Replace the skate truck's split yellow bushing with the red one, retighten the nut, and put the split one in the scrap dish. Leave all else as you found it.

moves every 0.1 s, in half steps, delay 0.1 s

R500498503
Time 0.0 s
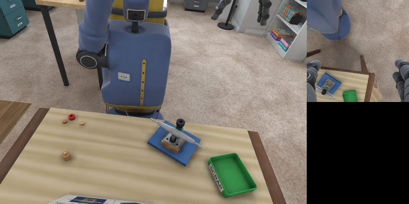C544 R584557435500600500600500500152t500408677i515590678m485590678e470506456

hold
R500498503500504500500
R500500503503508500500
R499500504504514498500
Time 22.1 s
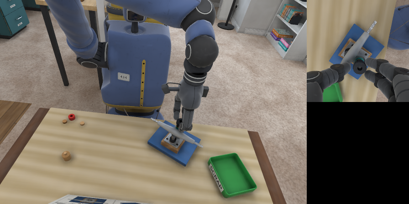C544 R531619356500600500512500599029t500474676i515525678m485526678e429520405

R500500503502588501500e499512483
R500498506502592501500
R500500503499600502500
R499498502499602502500e493526465
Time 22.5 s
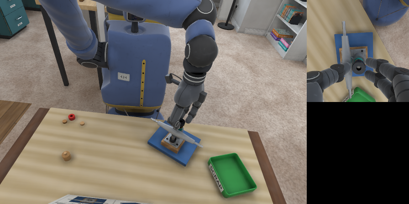C544 R531619356500600500572500570029t500474676i515525678m485526678e427523400

R499498504500602500500
R500498506500602500500e498524469
R503500505500600503500m500498500
R505498504500592503500t500504501i500496501m500494500e507506492
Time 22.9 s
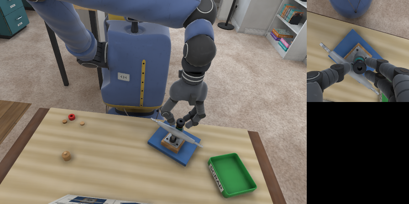C544 R530619357500600500600500502029t500474676i515525678m485526678e425529393

R503500503500578500500
R502496504500556500500t500504500i500495500m500494500
R500500503500532500500t500505500i500494500m500495500
R503498503500514500500t500503499i500497499m500497499
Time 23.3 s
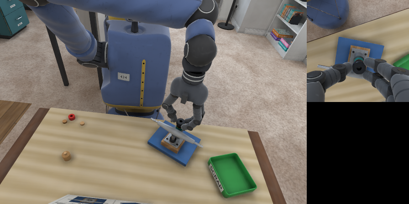C544 R531619357500600500589500454021t500477677i515521679m485520679e425531390

Rt500507498i500495498m500495498
R502498501500476500500t500510495i500492496m500492496
R502498501500434500500t500510496m500493497e506484518
R502498501500408500500t500511496i500491497m500492497
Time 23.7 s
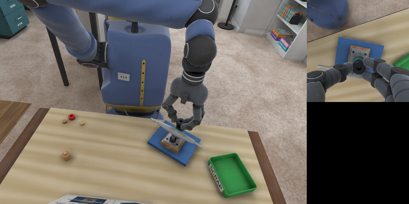C544 R531620357500600500592500462017t500479676i515520678m485518678e425531390

R503496500500398500500
R501496498500398500500e508476531
R501496498500398500500
R503496500500398500500e510474535
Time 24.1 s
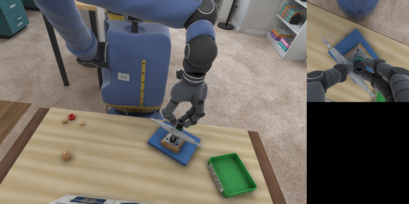C544 R531620357499600500594501533017t500479676i515520678m485518678e426526396

R503496500501396498500
R503498500500394497500e510474538
R503498500498394499500
R504496501498394499500
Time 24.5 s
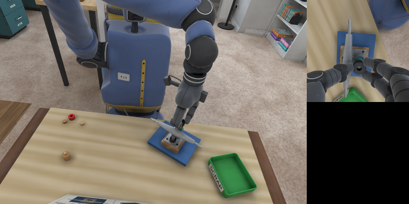C544 R531620356500600500545500589017t500480676i515520678m485518678e428521404

R504498501500394500500
R504496501501394498500e519474543
R504496501501392498500
R503498503500394497500
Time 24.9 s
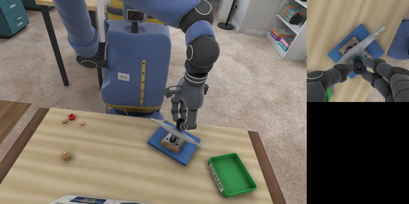C544 R532619356499600501470499595017t500480676i515520678m485519678e432515413

R503496503498394499500
R503496503498394499500
R503498503500394500500e523480547
R502496504501394498500
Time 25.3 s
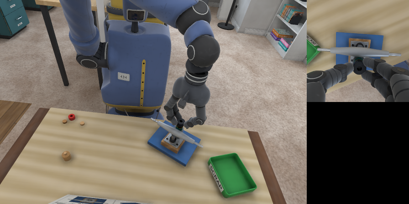C544 R532619357499600500411499546017t500480676i515520678m485519678e436510422

R502496504501392498500
R502498504500394497500
R502496504500394497500e526486546
R500496503501394498500
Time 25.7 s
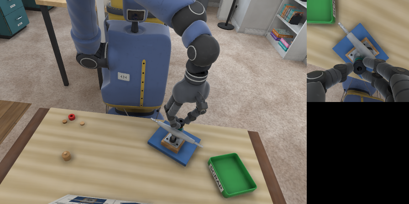C544 R532619357499600500404499471017t500480676i515520678m485519678e441507432

R500496503501394498500
R500496503501394498500
R500498503501394498500
R499496502501392498500
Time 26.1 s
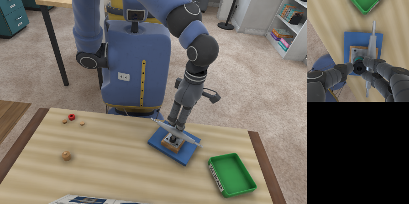C544 R532619358499600500452500412017t500480676i515520678m485519678e447504441

R499496502501394498500
R499496502500410497500
R500498503498450499500
R500496503500484500500
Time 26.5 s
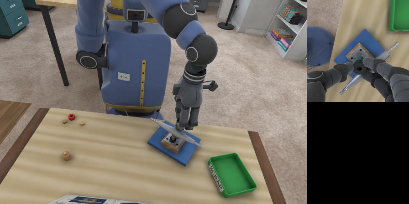C544 R531619358500600500519500402017t500480676i515520678m485518678e454503449

hold
R502498501
Rt500506498i500494498m500495498
R502496501500502500500t500501500i500499500m500499500
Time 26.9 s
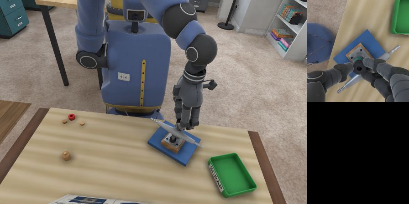C544 R531619358500600500522500402017t500480676i515520678m485518678e454503450

R502498501500508500500t500499500i500501500m500501500e489502485
R503498503500518500500t500498500i500503500m500503500e475502473
R503498503500536500500t500497500i500504500m500504500e463504457
R503500503499562502500t500496500i500505500m500505500e461506453
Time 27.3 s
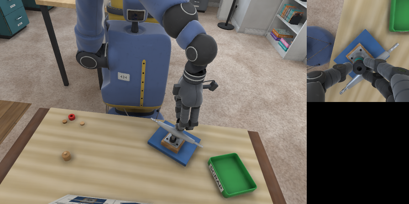C544 R531619358500600500512500401021t500477677i515522678m485521678e452503447

R503500503499584502500t500496500m500505500
R504498501499596502500i500502500m500503500
R504496501499604502500m500501500
R504498501499606502500
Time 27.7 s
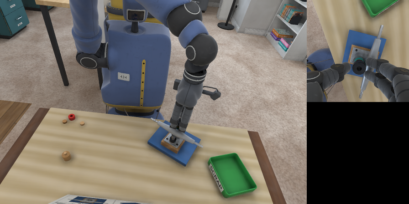C544 R532619357500600500452500412030t500473677i515526678m485526678e444505438

R506498500499606502500
R504500498500606503500
R503500500500606503500
R503498500499606502500
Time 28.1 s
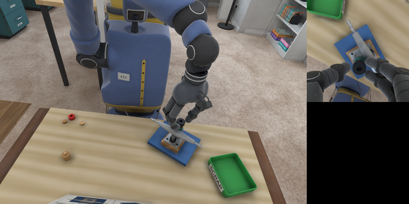C544 R532619357500600500404500472030t500473677i515526678m485526678e438508428

R503498500499606502500e485520456
R501498498499606502500
R501498498499606502500
R500500500499606502500
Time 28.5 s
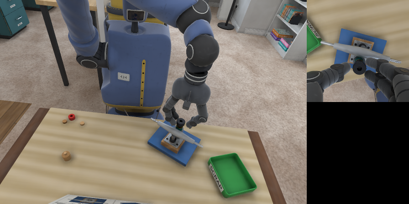C544 R532619356500600500412500547030t500473677i515526678m485526678e434512419

R500500500500606503500e491524455
R500498500500606503500
R500498500499604502500
R500498500499596502500e491526461
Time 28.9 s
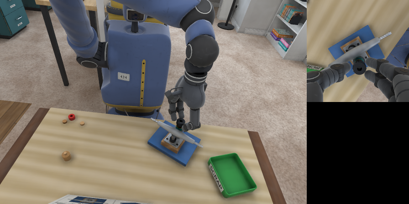C544 R532619356500600500470500595030t500473677i515526678m485526678e430517409

R500498503502590501500e495520472
R502498504502590501500e499514480
R500498503499598502500
R500500503499604502500
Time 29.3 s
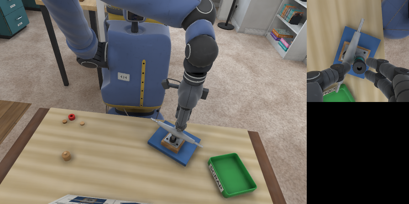C544 R531619356500600500537500593030t500473677i515526678m485526678e428521403

R499500502500604503500e494528464
R499498504502602501500
R502498507499600502500e496524470
R502500504499600502500
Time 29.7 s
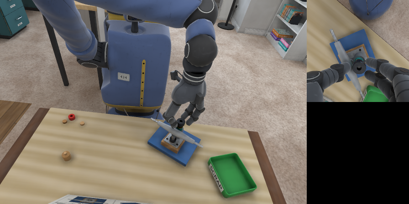C544 R531619356500600500591500542030t500473677i515526678m485526678e426527395

R502498504499600502500e499524473
R502498504500598500500t500505500i500494500m500495500e500516482
R502498504502586501500e501504496
R503498505502566501500t500505500i500494500m500495500
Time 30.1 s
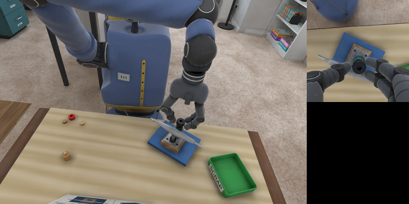C544 R531619357500600500596500472026t500475677i515523678m485524678e425531390

R503498503500540500500t500505500i500498500m500495500
R502500501500520500500t500503499i500498499m500498499
Rt500507497i500495498m500496498
R503500503499490502500t500509496i500492497m500495497
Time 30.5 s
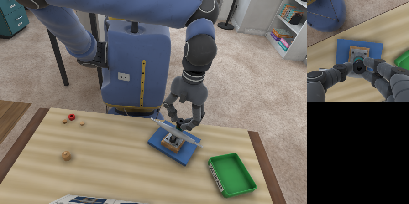C544 R531619357500600500585500448019t500478677i515520678m485520678e425532389

R502498501500452500500t500507497i500494498m500496498
R501498498500416500500t500506498m500497499
R501498498500400500500m500496499e505478525
R503496500500398500500t500508497i500493498m500495499
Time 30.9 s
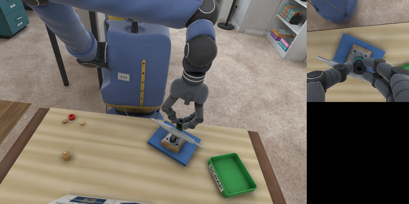C544 R531619357499600500599501486018t500479676i515520678m485520677e425531391

R503496500500400500500t500509496i500492497m500494498e505476531
R503498497501398498500
R504498498501396498500t500509497e507474535
R504496498500394497500
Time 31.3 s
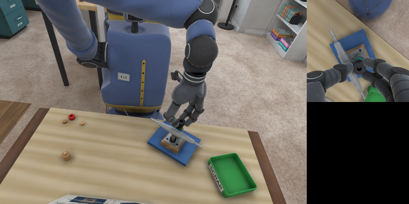C544 R531619356499600501582500557017t500480676i515519678m485519677e427525397

R504496501498394499500
R503496500498394499500
R504496501500394500500e516474543
R504496501500394500500
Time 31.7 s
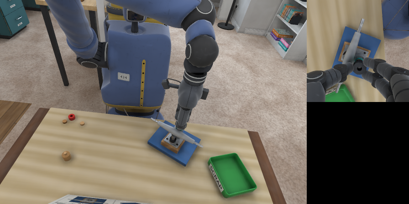C544 R531619356500600500519500598017t500480676i515520678m485520677e429520405

R506496502500394500500
R503498503501394498500e514476541
R503498503501394498500
R505496504500394497500
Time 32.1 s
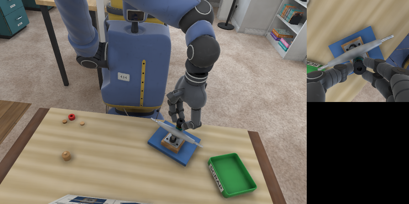C544 R532619356499600500445499583017t500480676i515520678m485520677e433514415

R503496503500394497500
R502496504500394497500e520480547
R502496504500392500500
R502498504500392500500
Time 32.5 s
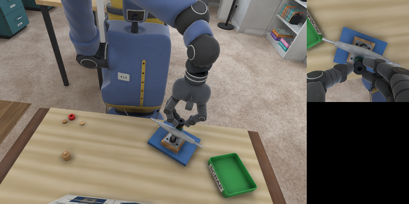C544 R532619357499600500402499521017t500480676i515520678m485520677e437510425

R502498504501394498500
R499496504501394498500
R499496504501394498500
R499496504501394498500
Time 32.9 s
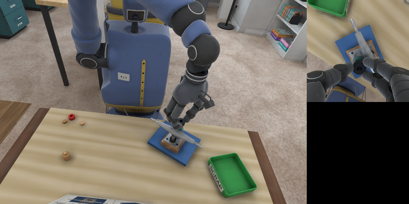C544 R532619357499600500416499446017t500480676i515520677m485519677e442506435

R497496503501394498500
R499498502501394498500
R499496502501394498500
R499496502501400498500
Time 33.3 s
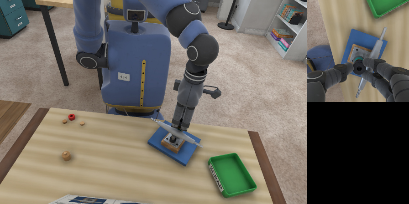C544 R532619358499600500478500402017t500480676i515520677m485519677e448504443

R500496503500434497500
R500498503500474500500
R502498501500494500500
R502496501
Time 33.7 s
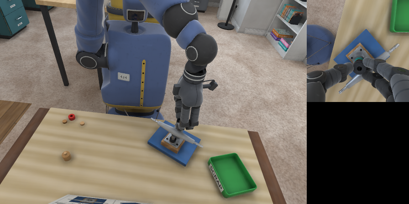C544 R531619358499600500518500402017t500480676i515520677m485519677e452504448

hold
hold
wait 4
R502496501500502500500t500505498i500496499m500497499
R502496501500506500500t500501500i500499500m500499500
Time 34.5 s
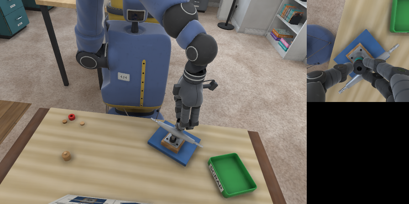C544 R531619358500600500518500402017t500480676i515520677m485519677e452504448

R502496501500514500500t500499500i500501500m500501500e483502480
R502496501499528502500t500497500i500503500m500503500e468504464
R502498501499554502500t500496500i500504500m500504500
R503498503499578502500
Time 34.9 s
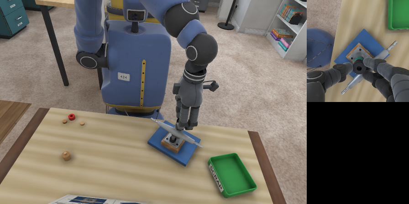C544 R531619357500600500507500400021t500478677i515521678m485521678e449504444

R506498502499594502500i500503500m500501500
R506498502499602502500t500499500i500501500m500501500
R504500501499604502500t500499500i500501500m500501500
R503498500499606502500t500499500
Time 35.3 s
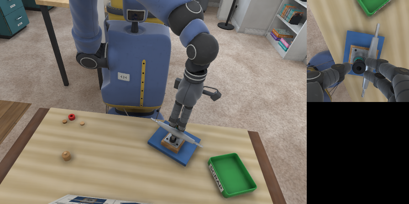C544 R532619357500600500445500416027t500475677i515525678m485524678e442506436

R503498500499606502500t500499500m500501500
R504498498499606502500
R504498498499606502500
R503500500499606502500
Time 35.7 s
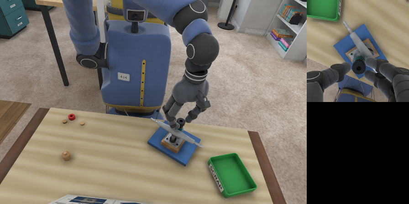C544 R532619357500600500402500479029t500474677i515525678m485525678e437509426

R503500500499606502500
R501498498499606502500
R500498500502606501500
R500498500502606501500
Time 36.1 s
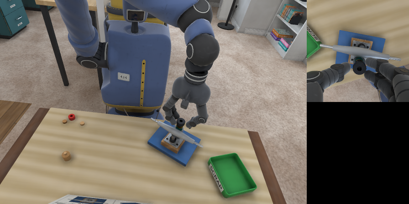C544 R532619356500600500416500553029t500473677i515525678m485525678e432514415

R500498500499606502500e491524458
R502498501499604502500
R500500503500598503500
R499500502500592503500e500516476
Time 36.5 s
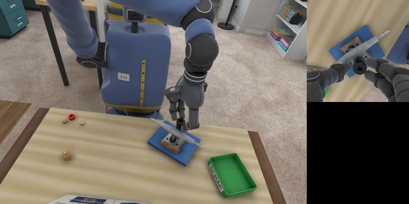C544 R532618356500600500477500597029t500473677i515525678m485525678e428519406

R500500500500590503500e500510484
R502496504499594502500
R500498503499602502500
R497500503499604502500e492528464
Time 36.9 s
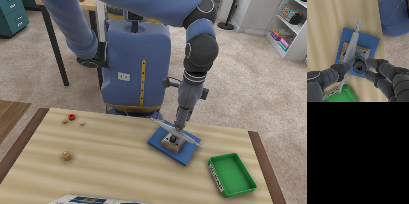C544 R531619356500600500543500590029t500473677i515525678m485525678e427523401

R499500504500602500500
R500498506500600500500e496526470
R502498504502600501500
R503498505500600503500
